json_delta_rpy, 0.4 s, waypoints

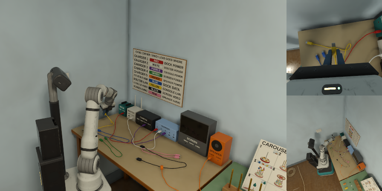R 347 480 137, -8 44 -90, 98 19 1, 15. Base. Camera -265 -1194 970, 46 81 -36, 87 -49 3

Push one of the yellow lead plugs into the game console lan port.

{"arm": {"position": {"x": 68.0, "y": -38.5, "z": -9.5}, "rotation": {"roll": -0.3, "pitch": -0.3, "yaw": -30.9}, "grip": 0.07}}
